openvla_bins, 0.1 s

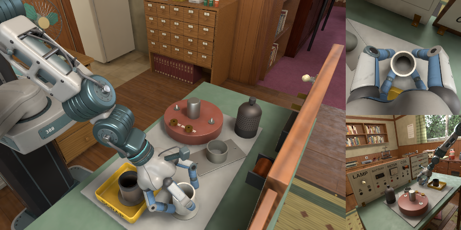R 24 209 581, 56 72 42, -72 67 -17, 62, tips 0 -41 157, 41 0 157, 0 40 157, -40 0 157. Camera 584, -3 -78 -63

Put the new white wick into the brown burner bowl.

128 128 128 128 128 128 72 128 130 127 125 128 127 128 125 127 132 128 127
